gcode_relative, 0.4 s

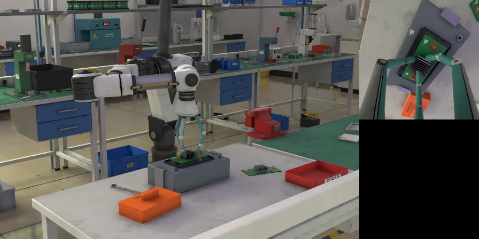R 386 -265 110, 0 0 -100, 99 -12 0, 36, tips 0 -18 198, 24 13 199, -25 13 199. Base. Camera 1605 -1598 671, -67 71 -23, 73 68 -1

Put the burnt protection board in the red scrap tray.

G91 G1 X2.9 Y2.4 Z26.0 A0.0 B0.0 C0.0 S20.6
